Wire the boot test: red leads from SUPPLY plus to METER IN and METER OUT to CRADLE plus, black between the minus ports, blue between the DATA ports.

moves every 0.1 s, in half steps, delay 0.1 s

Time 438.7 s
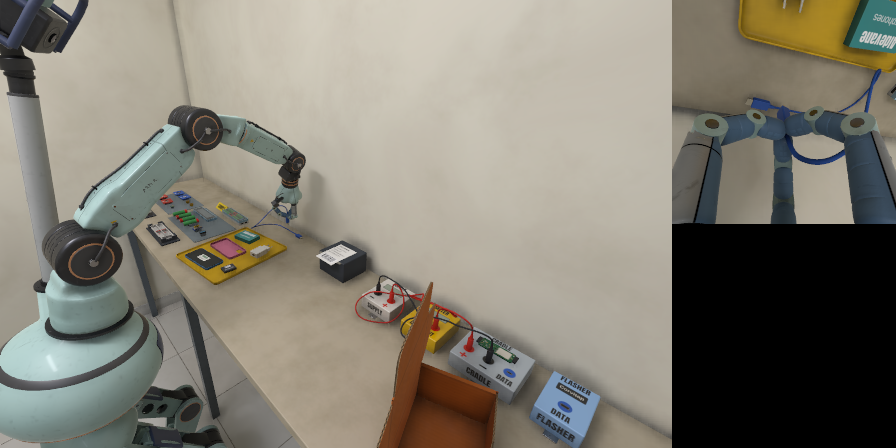C526 R457625537487595527446470578002t500493632i509504633m491504633e414533459

R502392504518514505500
R502394506518512503500
R504390506520512502500
R504394506520512502500
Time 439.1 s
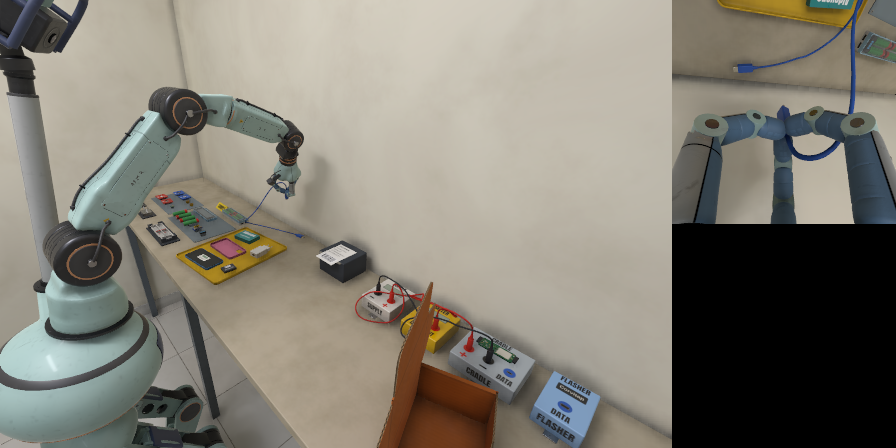C526 R457601538488590542455457578002t500493632i509504633m491504633e409522450

R504392506520514502500
R502396506518512503500
R503396508518512503500
R505394508520514502500
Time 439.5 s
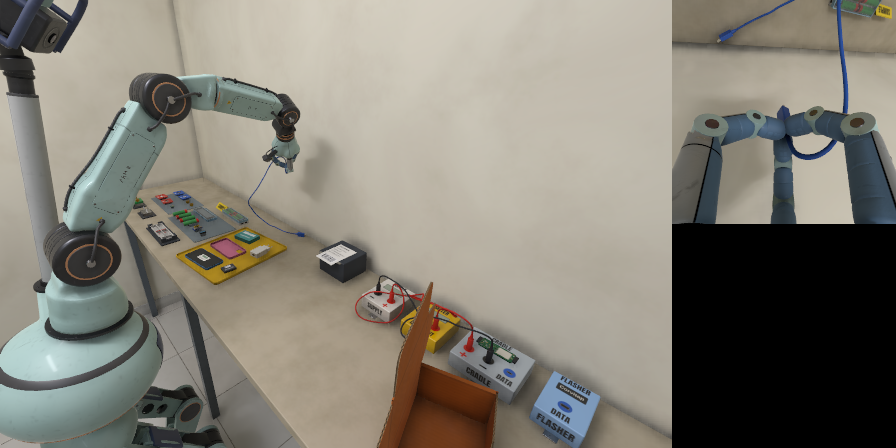C526 R458577539492583556463445575002t500493632i509504633m491504633e404515443

R504392506520514502500
R500392504520512502500
R496392500520512502500
R490396495518512503500
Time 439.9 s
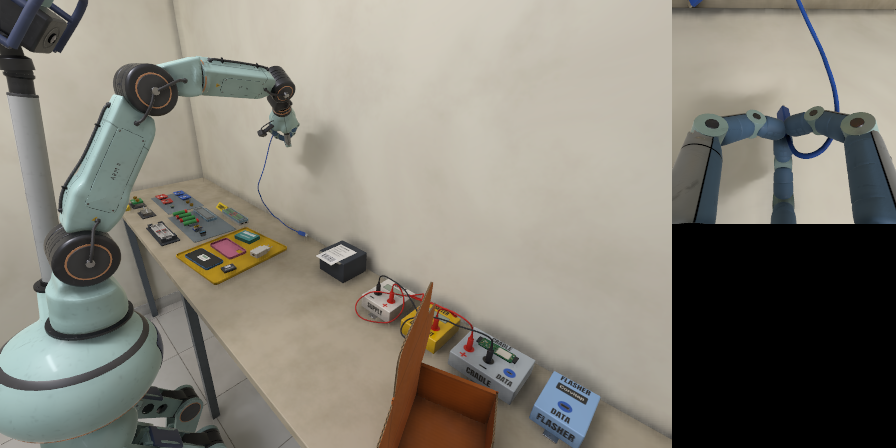C526 R459553541497573568471434569002t500493632i509504633m491504633e400511438

R479400486516512505500
R470404476514510505500
R459416465510508505500
R453434460509506507500
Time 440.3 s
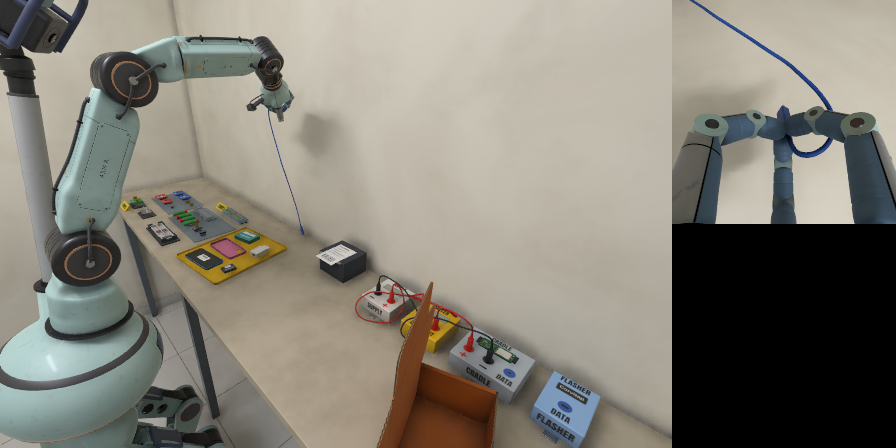C526 R454531538501564577479425563002t500493632i509504633m491504633e393506431

R450450458507506507500
R450462456503504508500
R450474458503502508500
R450478456503502508500
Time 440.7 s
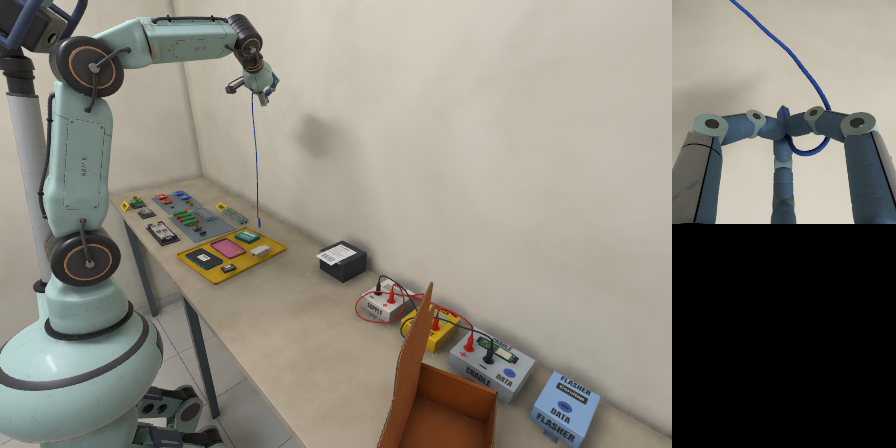C526 R444519529502560580486421560002t500493632i509504633m491504633e383500420

R450482456501502508500
R452486456501502508500i491497494m508496494
R452488456501504508500i492497495m508496495
R454490458501504508500
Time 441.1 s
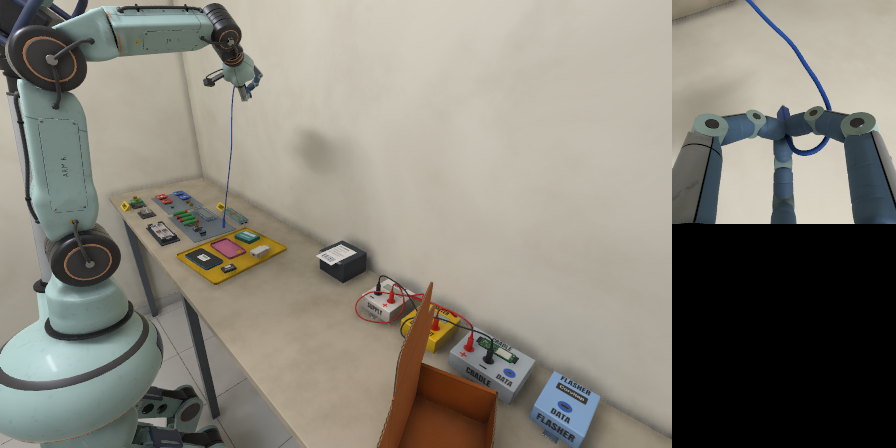C526 R432515519500559581491419558002t500493632i509504633m491504633e373498410

R457490459501502508500
R463492467501502508500
R472494476
R481496484500500504500
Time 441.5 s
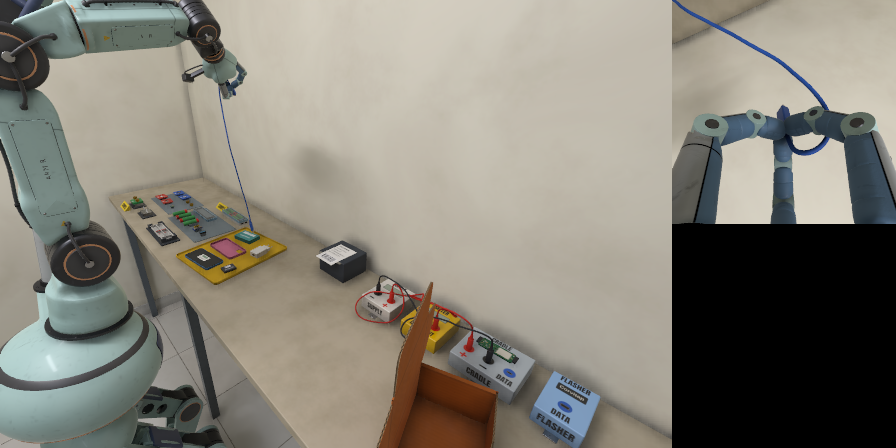C526 R423513511499558582498418558002t500493632i509504633m491504633e364497402

R491498491
hold
hold
hold
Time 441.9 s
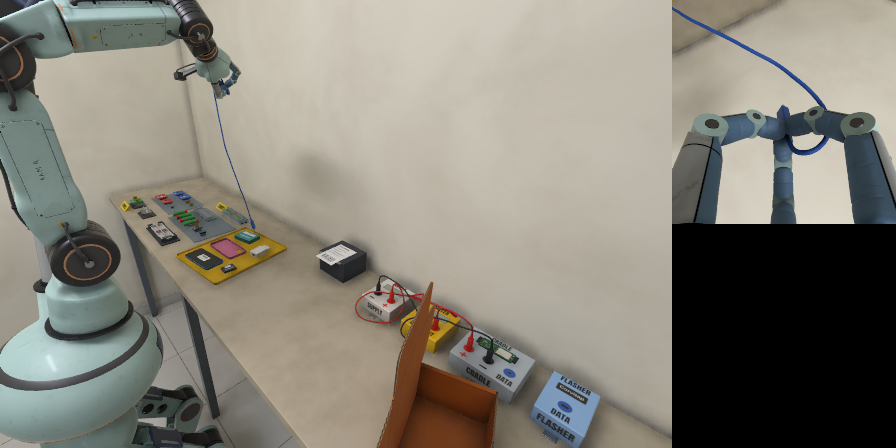C526 R420513508498557582499418557002t500493632i509504633m491504633e362497399

hold
hold
hold
hold
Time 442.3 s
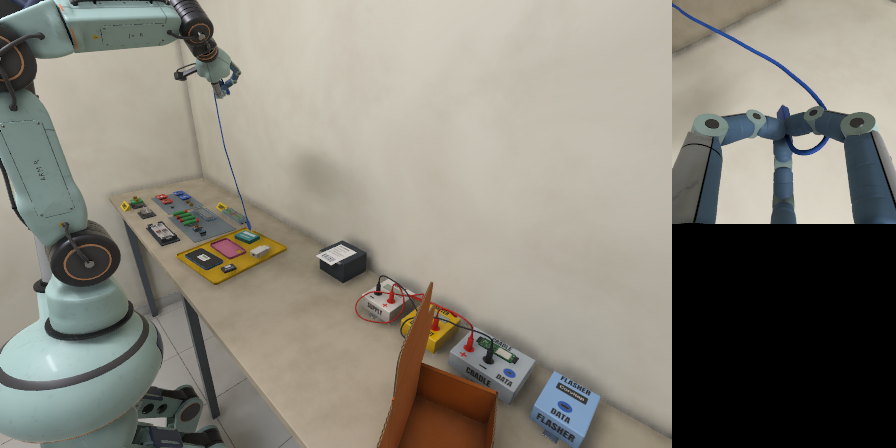C526 R420513508498557582499418557002t500493632i509504633m491504633e362497400

hold
hold
hold
hold
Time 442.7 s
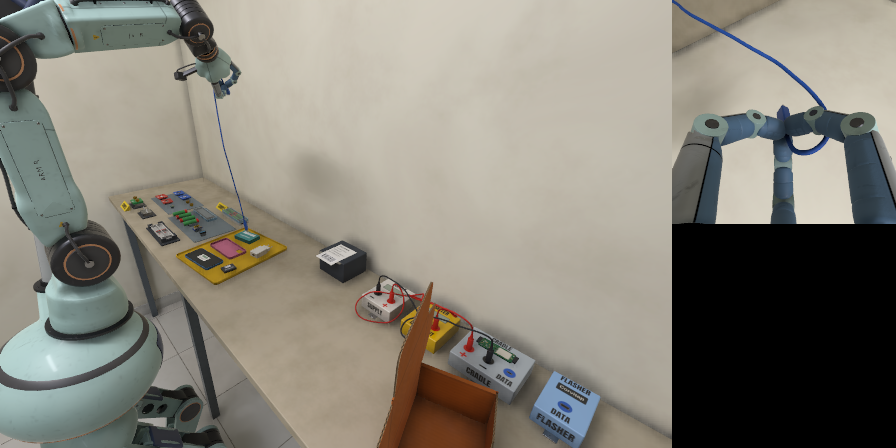C526 R420513508498557582499418557002t500493632i509504633m491504633e362497400

hold
hold
hold
hold
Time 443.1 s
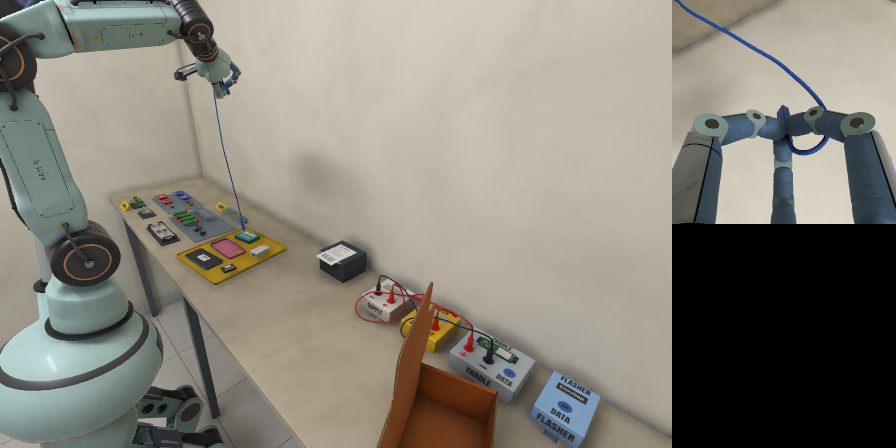C526 R420513508498557582499418557002t500493632i509504633m491504633e362497400

hold
hold
hold
hold
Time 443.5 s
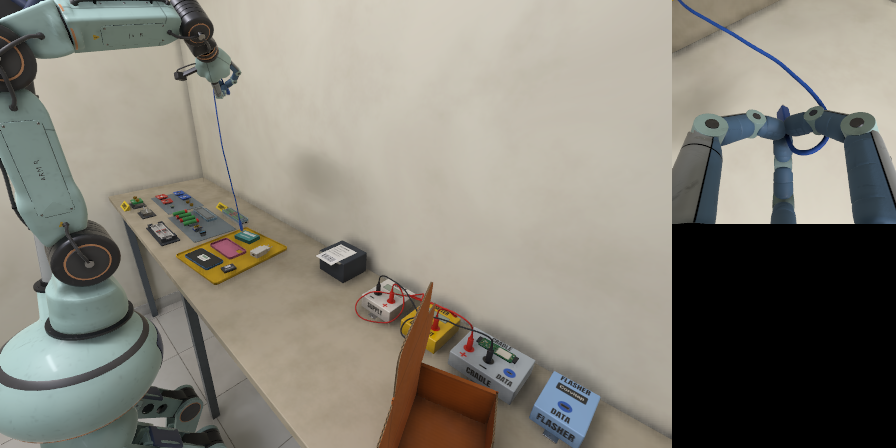C526 R420513508498557582499418557002t500493632i509504633m491504633e362497400

hold
hold
hold
hold
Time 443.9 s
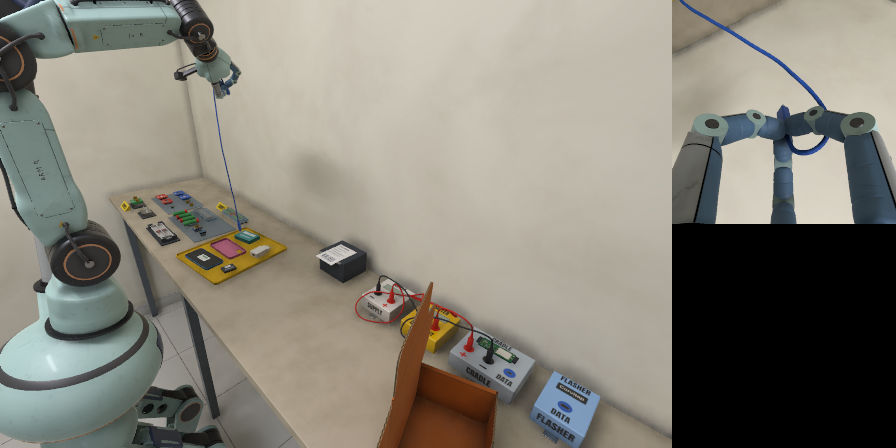C526 R420513508498557582499418557002t500493632i509504633m491504633e362497400

hold
hold
hold
hold
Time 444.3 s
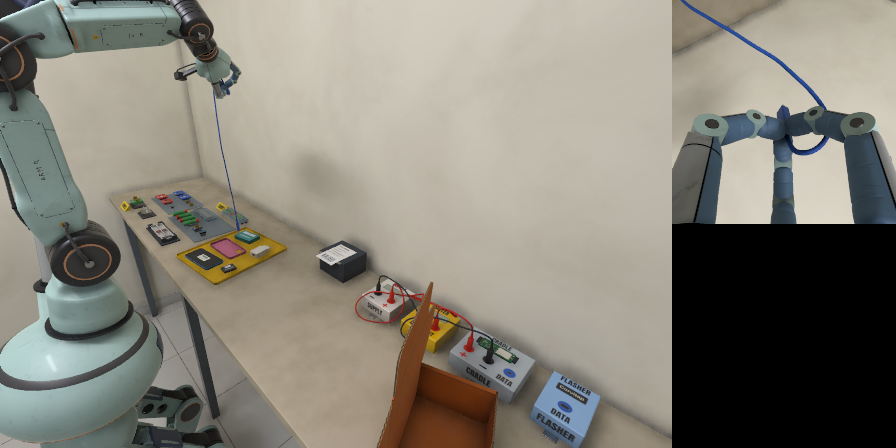C526 R420513508498557582499418557002t500493632i509504633m491504633e362497400

hold
B500498500
B500495500
R500500498 B500492500
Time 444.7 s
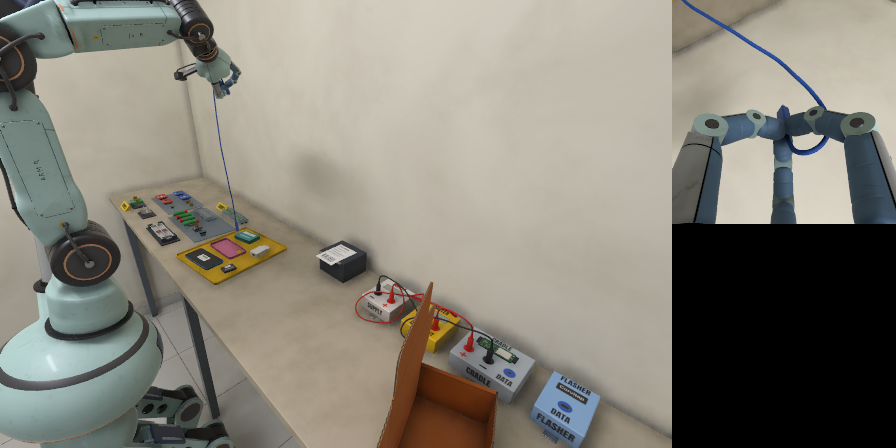C526 R420513508498557582499418557002t500493632i509504633m491504633e362497399

B500490500
B500488500
B500485500
R502500500 B500483500
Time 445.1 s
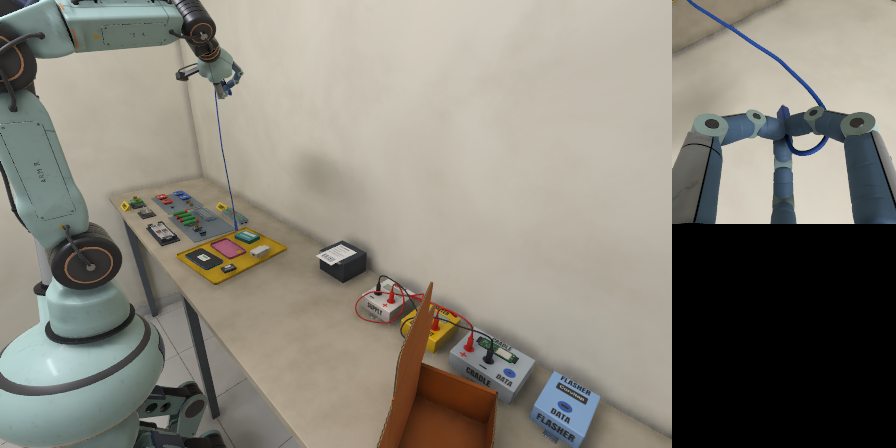C526 R423513505498557582499418557002t500493632i509504633m491504633e365497396

B500480500
B499478500
B499476500
B500474500
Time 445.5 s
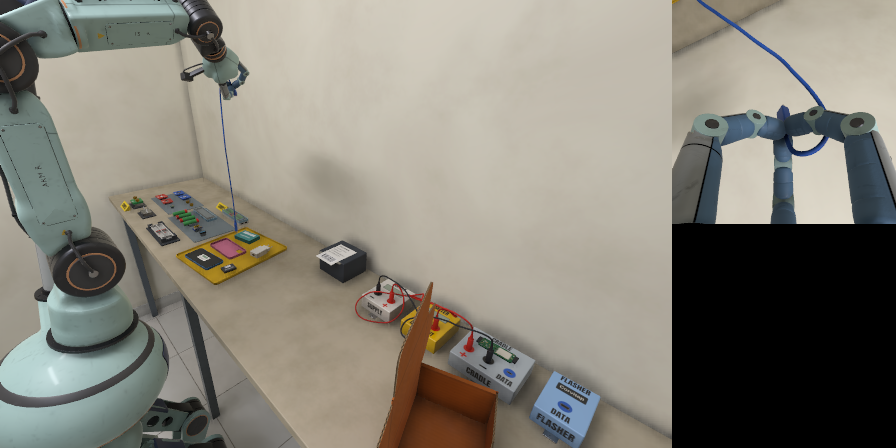C526 R429513499498558582499418557002t500493632i509504633m491504633e370497390

B500472500
B500471500
B500469500
B500467500
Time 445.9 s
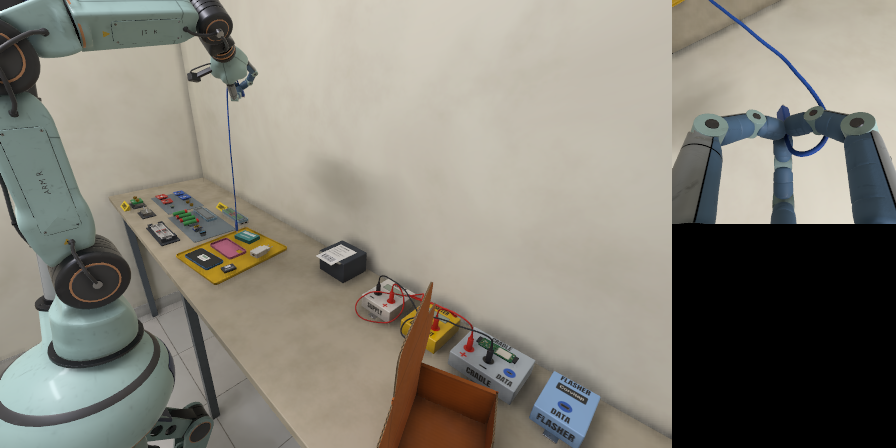C526 R437513490498557582499418557002t500493632i509504633m491504633e378497381

B499465500
B499464500
B500464500
B500463500
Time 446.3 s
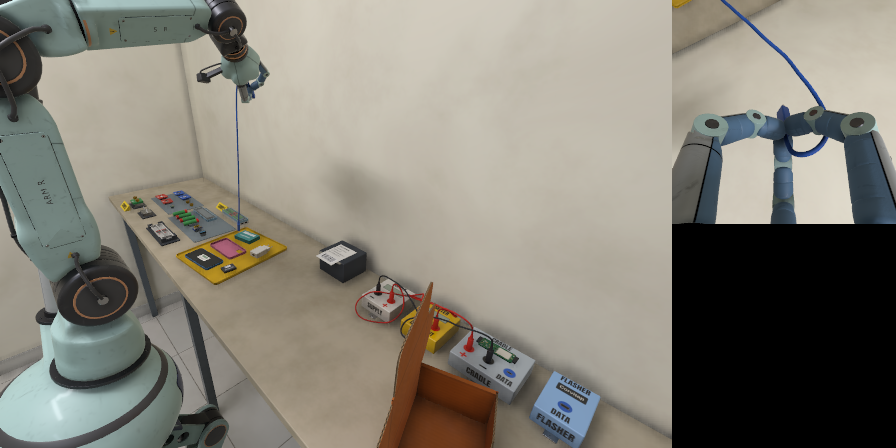C526 R447513478498557582499418557002t500493632i509504633m491504633e388497369

B500462500
B499461500
B499460500
B500461500
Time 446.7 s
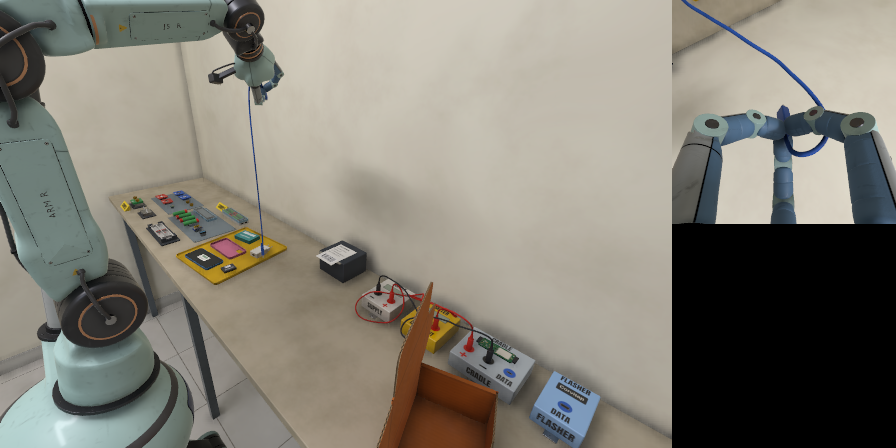C526 R458513466498558582499418558002t500493632i509504633m491504633e399497357

B500461500
B500461500
B499460501
B499460501
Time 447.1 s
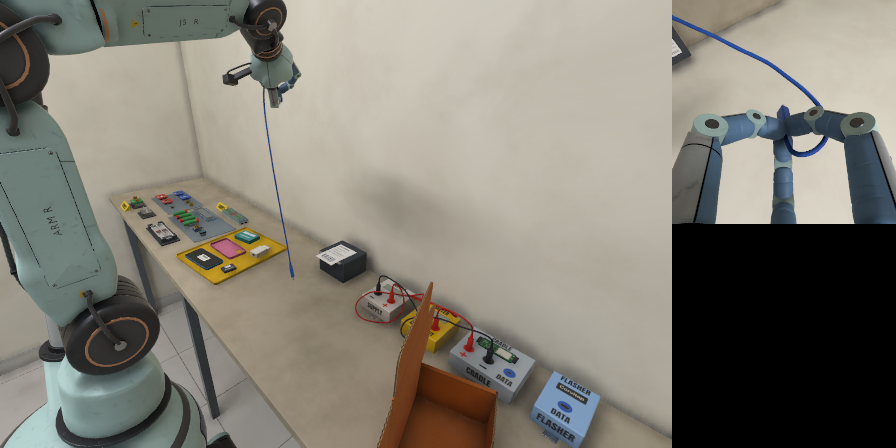C526 R469513453498558582499418558002t500493632i509504633m491504633e411497344

B500462500
B500463500
B500464500
B499465500
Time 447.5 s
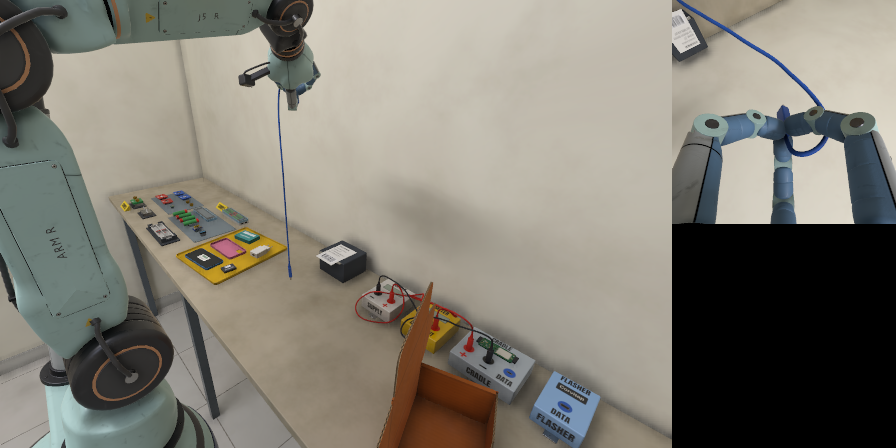C526 R481513440498557582499418557002t500493632i509504633m491504633e422497331

B499465500
B500467500
B500468500
B500470500
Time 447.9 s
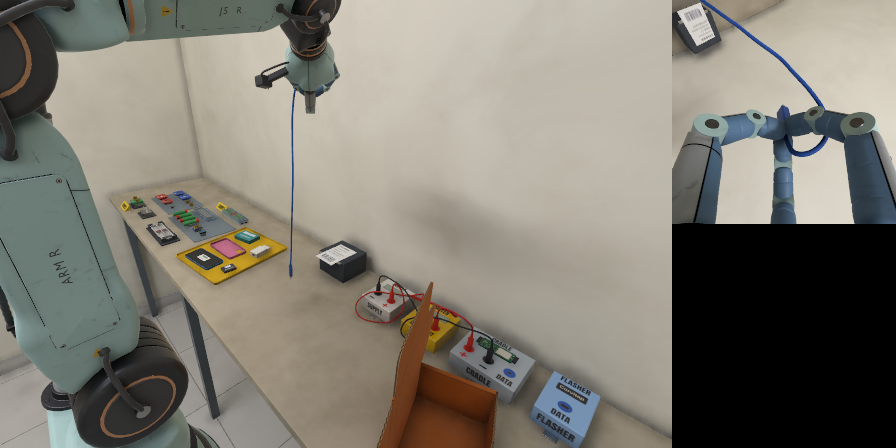C526 R490513428498557582499418557002t500493632i509504633m491504633e432497319

B500472500
B500474500
B499476500
B499479500
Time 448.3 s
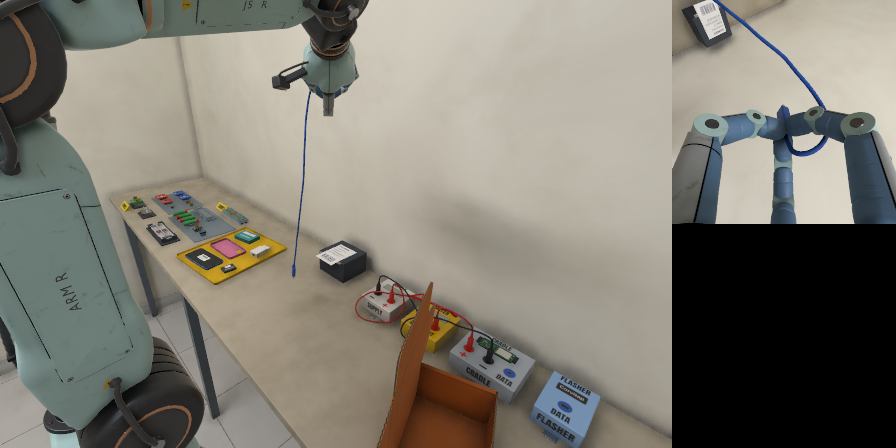C526 R499513419498557582499418557002t500493632i509504633m491504633e440497310

B500481500
B500483500
B500485500
B500487500
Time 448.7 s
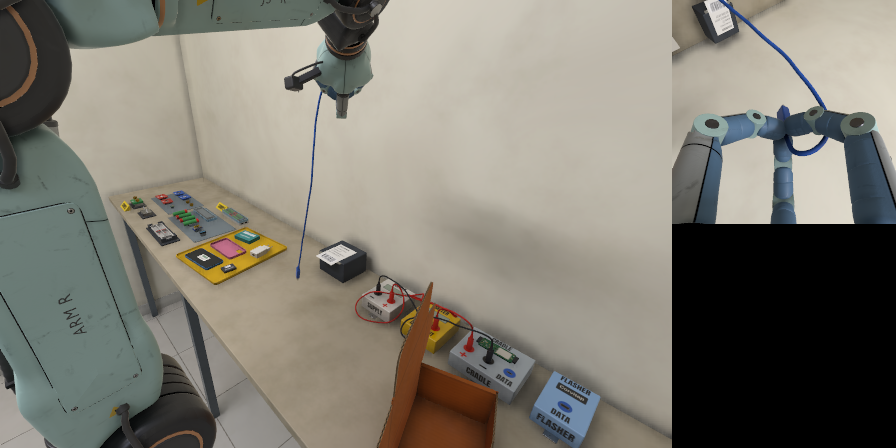C526 R505513412498557582499418557002t500493632i509504633m491504633e446497303

B500489500
B500492500
B500495500
hold
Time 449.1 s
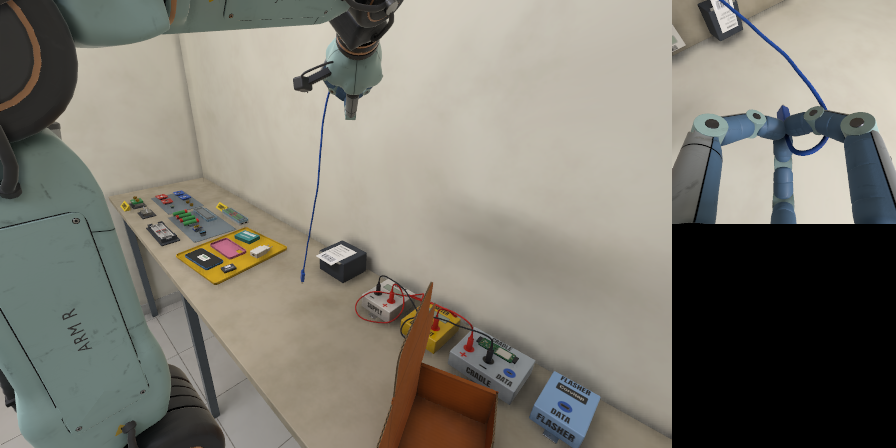C526 R508513409498557582499418557002t500493632i509504633m491504633e449497300

hold
hold
hold
hold
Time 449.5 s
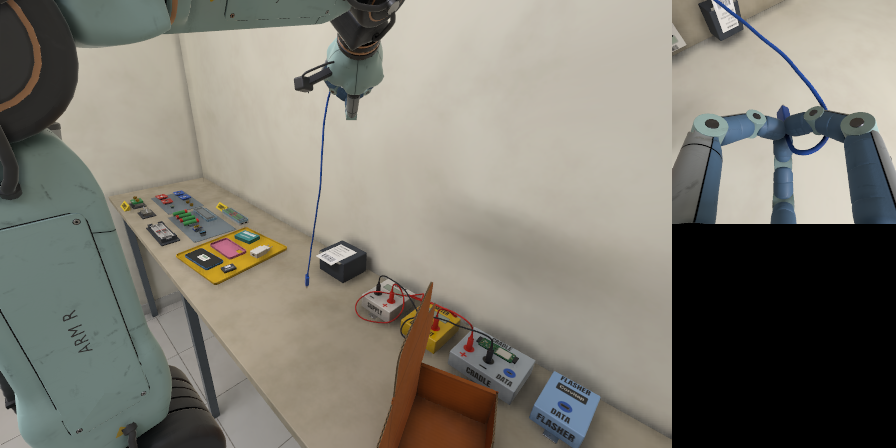C526 R508513409498557582499418557002t500493632i509504633m491504633e450497300

hold
hold
hold
hold
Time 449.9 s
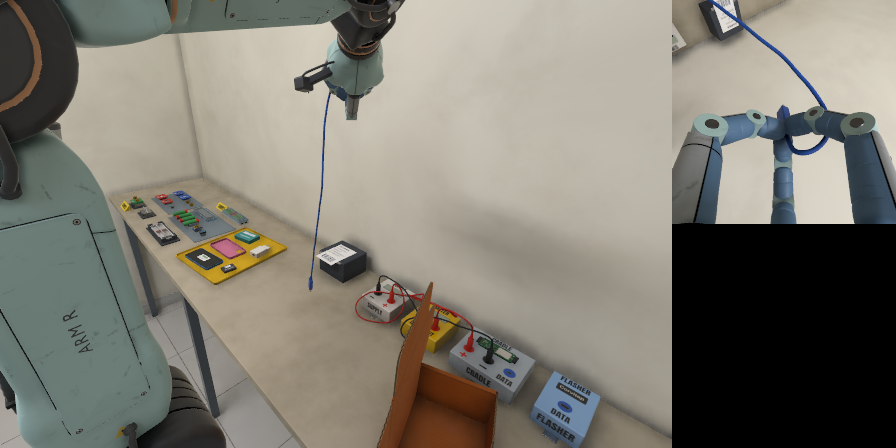C526 R508513409498557582499418557002t500493632i509504633m491504633e450497299

hold
hold
hold
hold
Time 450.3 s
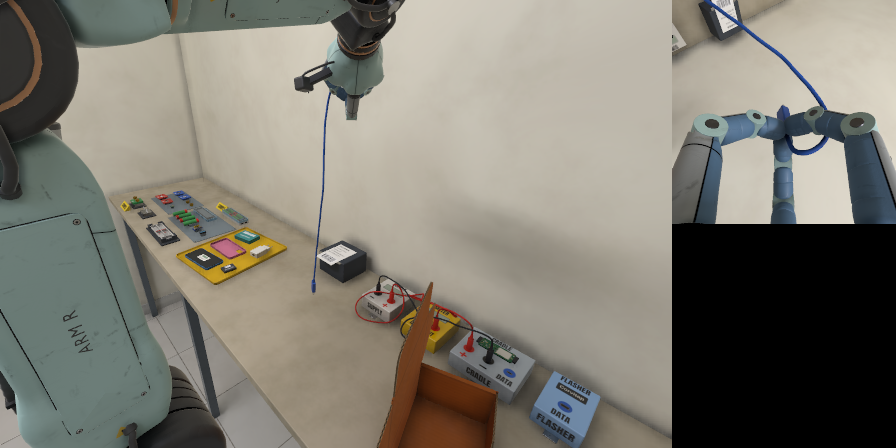C526 R508513409498557582499418557002t500493632i509504633m491504633e450497299

hold
hold
hold
hold
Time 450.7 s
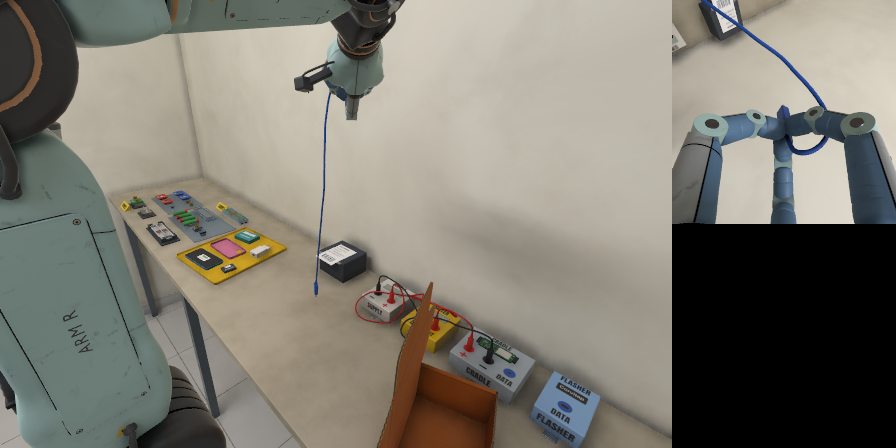C526 R508513409498557582499418557002t500493632i509504633m491504633e450497299

hold
hold
hold
hold
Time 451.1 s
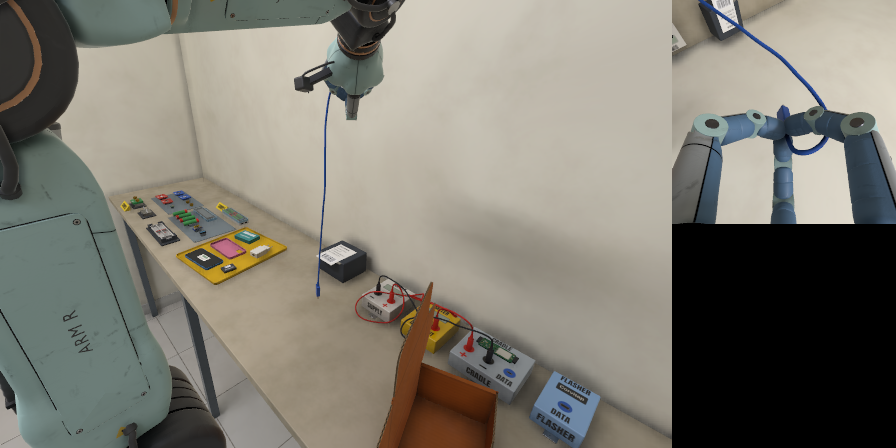C526 R508513409498557582499418557002t500493632i509504633m491504633e450497299

hold
hold
hold
hold
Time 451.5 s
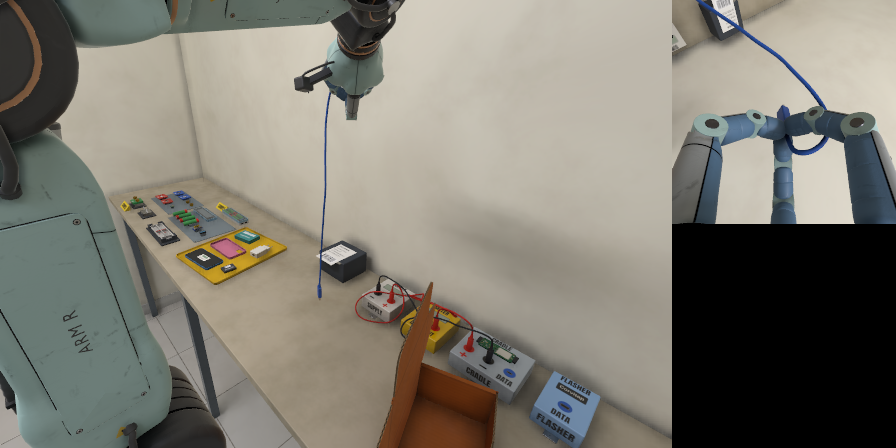C526 R508513409498557582499418557002t500493632i509504633m491504633e450497299

hold
R502522496
R503546492498500502500
R507572485493502507500
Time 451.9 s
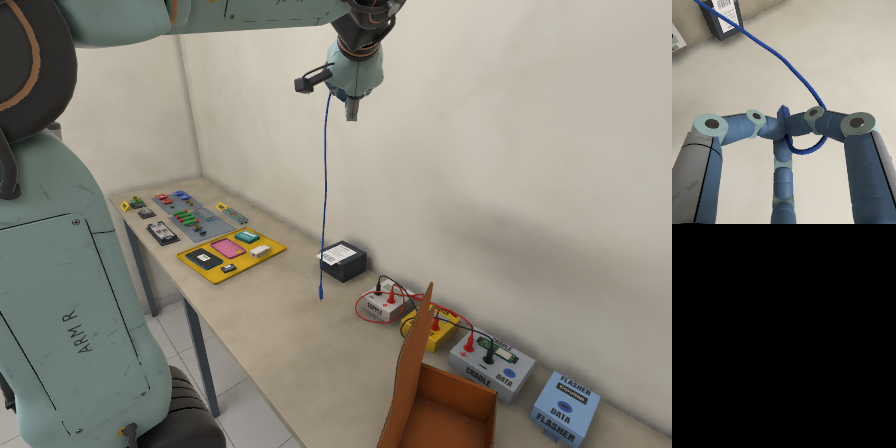C526 R508515408498557582499418557002t500493632i509504633m491504633e449497299

R510592481487504509500
R522600480485506509500
R533596483485508511500t500504498i491496494m509496494
R545590486485510511500t500505497i490496493m510495493
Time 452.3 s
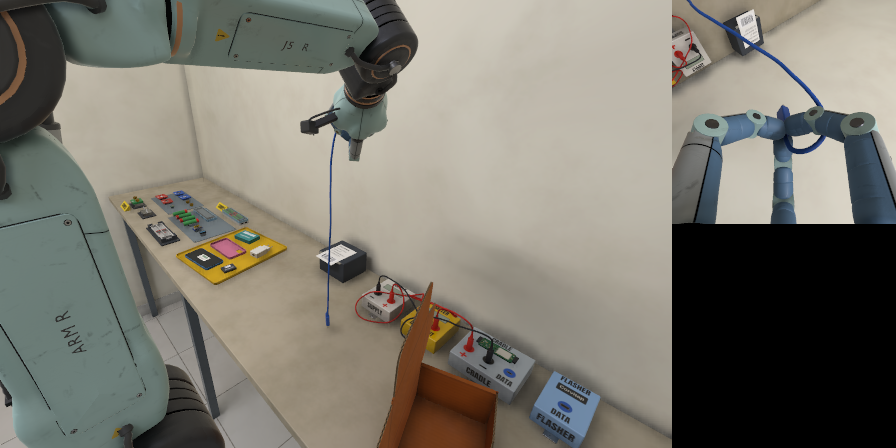C526 R510531405496562578504422562002t500493632i509504633m491504633e449497300

R557584489485512509500
R569576490485512509500t500504498i491496494m509496494
R578568494487512509500m508496495
R584560495487514507500t500503498i492497495
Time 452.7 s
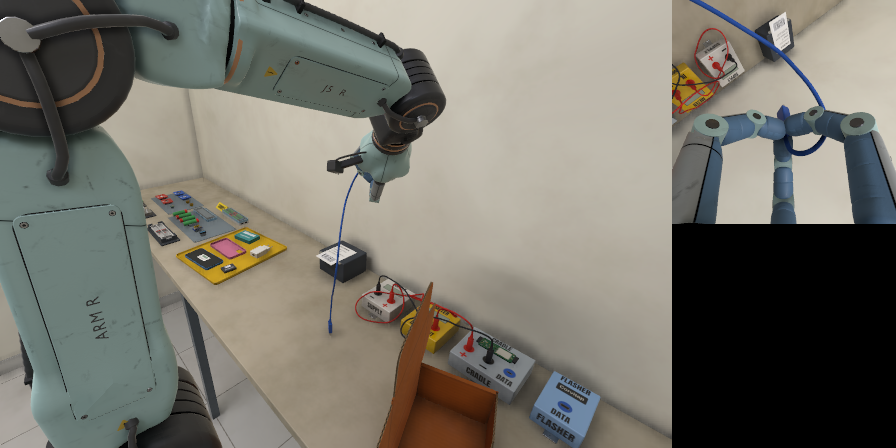C526 R523552402497571570517431570002t500493632i509504633m491504633e456497308

R588556495489516507500
R590554497491516507500t500504497i491496494m509496494
R592554496491514507500t500505497i490496493m510495493
R588552493491514507500t500504497i491496494m509496494
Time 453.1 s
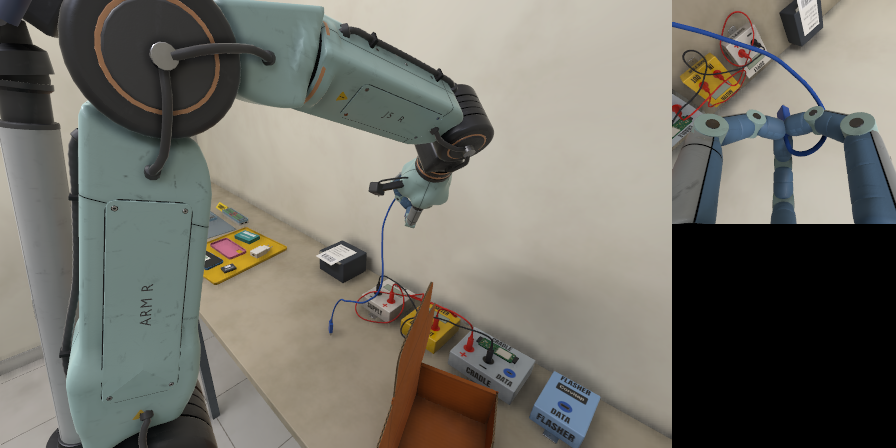C526 R542565400499577564529439574002t500493632i509504634m491504634e471500318

R585552489491516507500t500505497i490496493m510495493
R585552483491516507500t500505496i489495492m510495492
R584552475489516507500
R582550467489514507500
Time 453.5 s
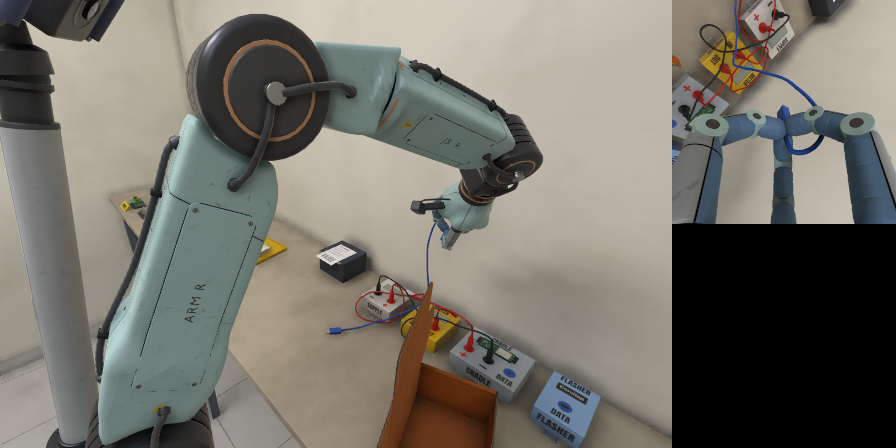C526 R562577398501581558540446574002t500493632i509504634m491504634e487506325

R581550459489514507500
R578550449489516507500t500504497i490496493m509496493
R572552444487516509500i491497494m508496494
R564554445487516509500t500503498
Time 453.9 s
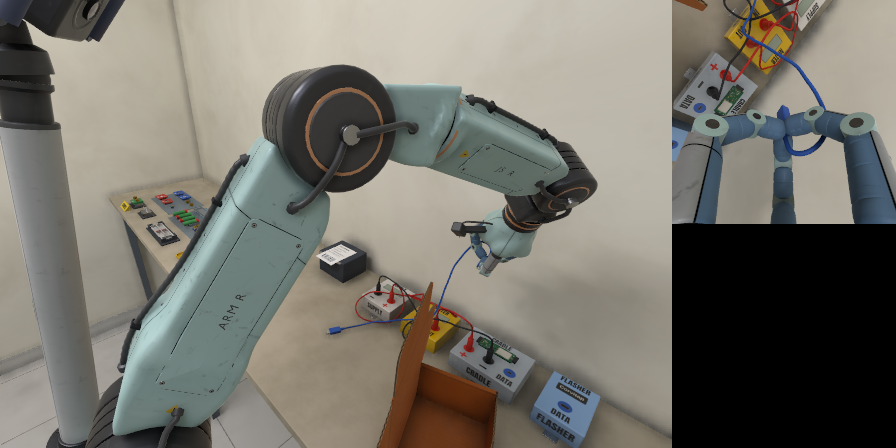C526 R580588388501586551552456573002t500493632i509503634m491504634e501514327

R560562445487516509500
R550572450485514511500
R540582455483514513500
R529592463483514513500
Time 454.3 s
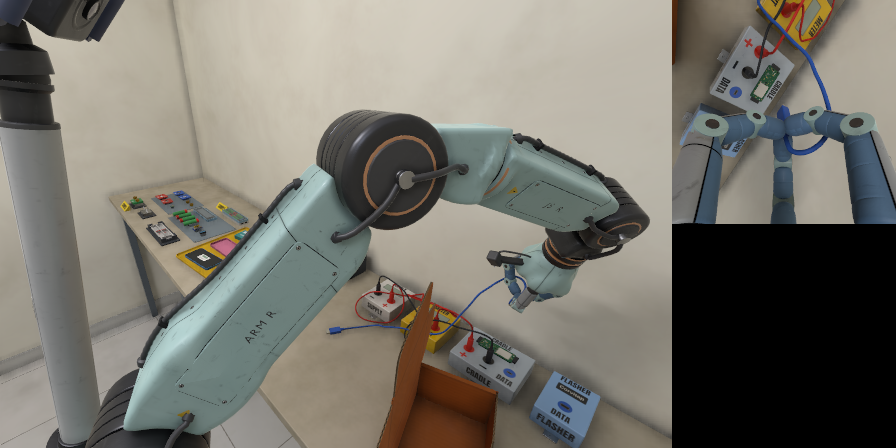C526 R593601376499591541563468571002t500493632i509503634m491504634e513523327

R518596474481514516500
R507588487483512515500
R498576498485510513500
R494558502487508511500
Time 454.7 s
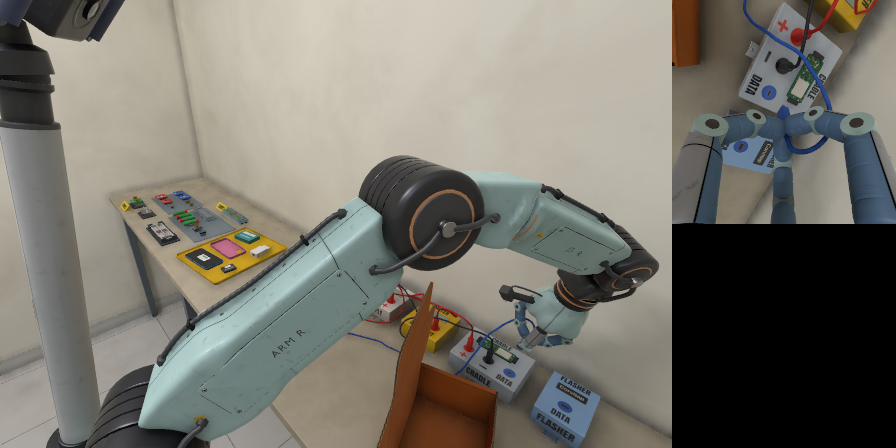C526 R597622370491595530573485567002t500493632i509503634m491504634e524535329

R494540504491506507500
R496520504494504502500
hold
R500500500500500500500
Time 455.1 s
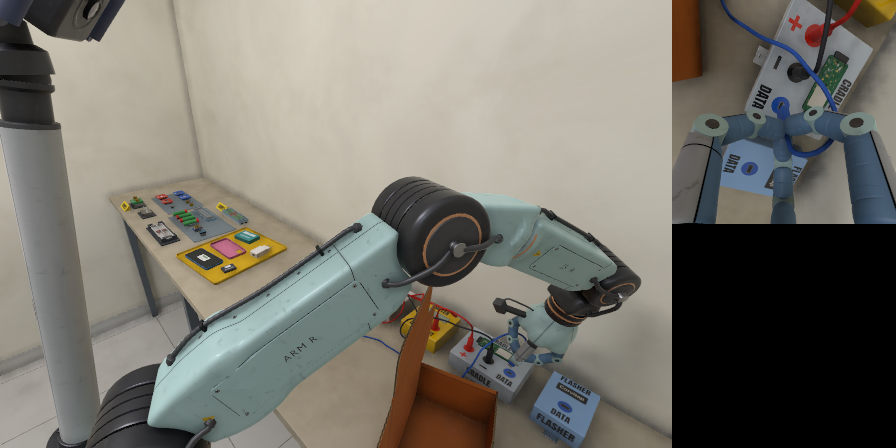C526 R596631370487596524576494564002t500493632i509503634m491504634e527541332

hold
hold
hold
hold
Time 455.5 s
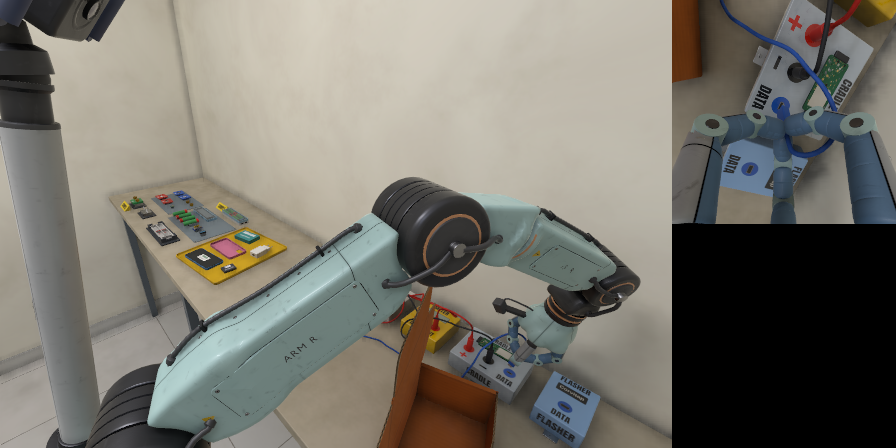C526 R596631370487596523577495564002t500493632i509503634m491504634e527541332

hold
hold
hold
R502506500500500498500
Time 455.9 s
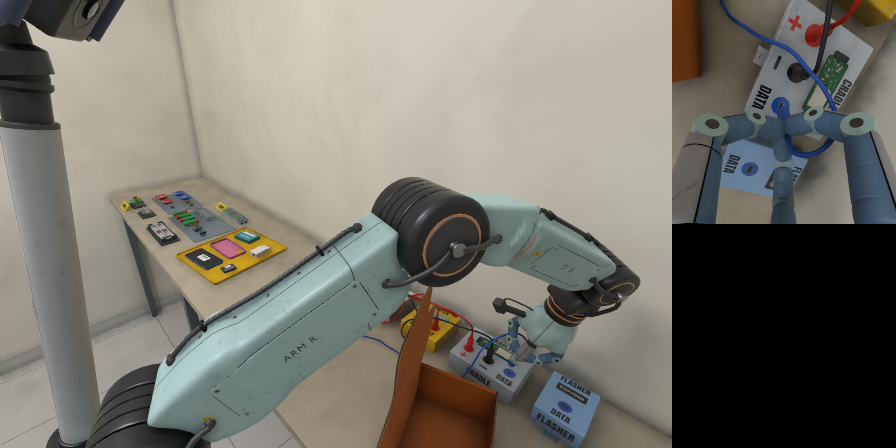C526 R596631370487596523577495564002t500493632i509503634m491504634e527541332

R504514500500498496500
R502516500502498496500
R502514500502498496500
hold
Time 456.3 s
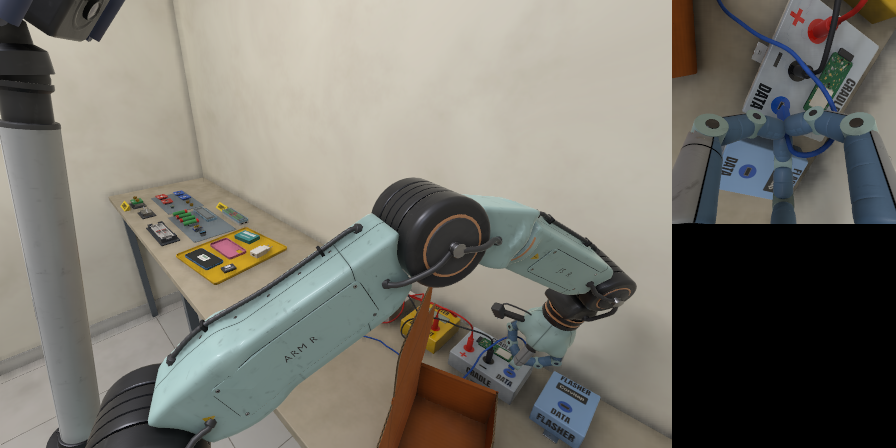C526 R597634370489597524576492565002t500493632i509503634m491504634e527541332

hold
hold
R498500500
R496502500
R496504500
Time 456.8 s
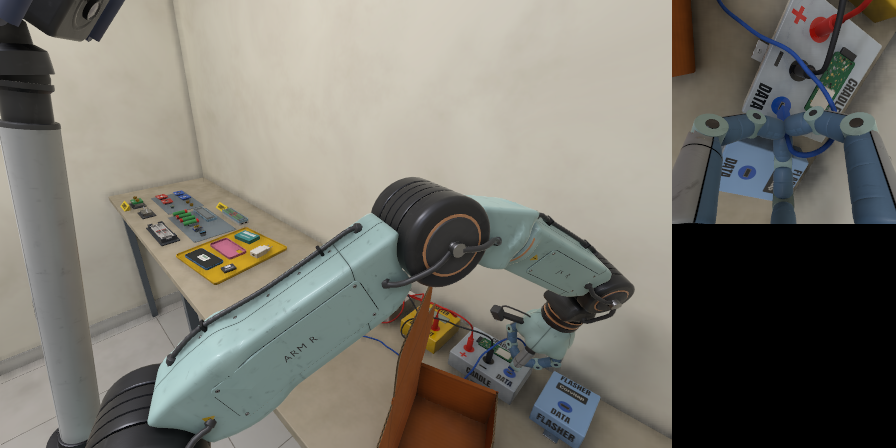C526 R597634370490597524575492565002t500493632i509503634m491504634e527541332

R498504500
R500504502
R502506502
R502506500
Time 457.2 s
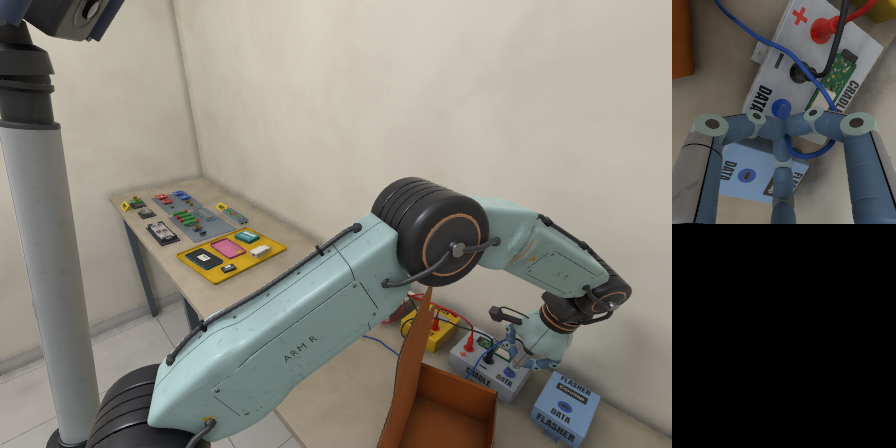C526 R596635371490597524575492565002t500493632i509503634m491504634e527541332

R502506498
R502506500
R502506500
R500506500
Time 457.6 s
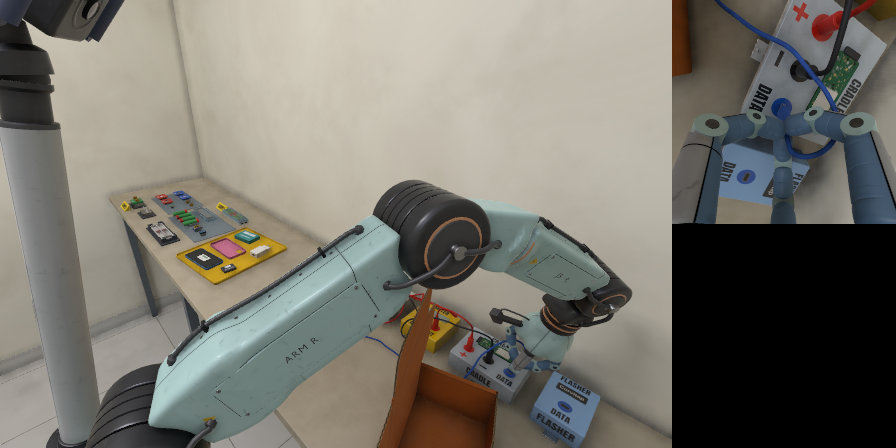C526 R597636370490597524575492565002t500493632i509504634m491504634e528542333

R500500500t500505497i490496493m510496493
hold
hold
hold
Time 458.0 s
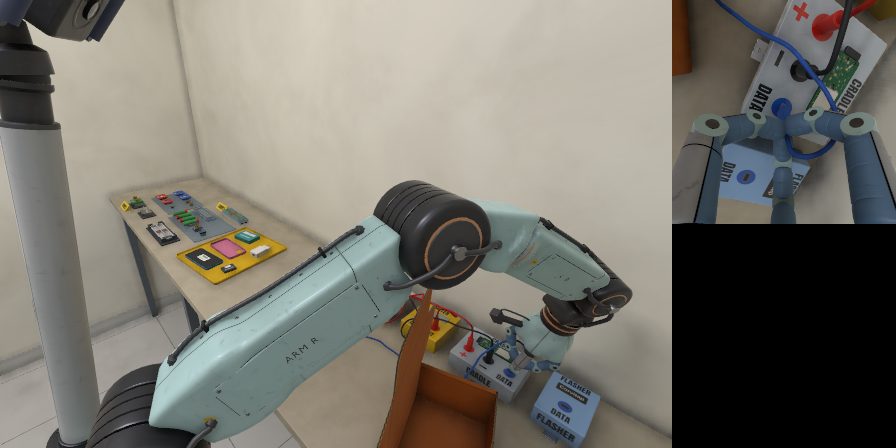C526 R597636370490597524575492565002t500493632i509504634m491504634e528542332

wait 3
R502500502m510495493
Ri489495492
R504500502
R504500500t500505496
